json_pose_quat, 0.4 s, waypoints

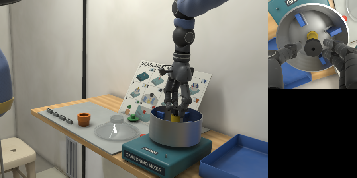R 676 -428 191, 2 1 -100, 71 70 2, 50, tips 0 -37 177, 15 35 178, -15 36 178. Base. Camera -327 -744 523, 87 43 -25, 45 -89 5
{"arm": {"position": [0.676, -0.428, 0.191], "rotation": [0.006, 0.384, 0.923, 0.007], "gripper": 0.050, "thumb": [0.000, -0.037, 0.177], "index": [0.015, 0.035, 0.178], "middle": [-0.015, 0.036, 0.178]}, "base": [0.000, 0.000, 0.000]}

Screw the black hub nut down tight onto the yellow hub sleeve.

{"arm": {"rotation": [0.002, 0.022, 1.000, 0.010]}}
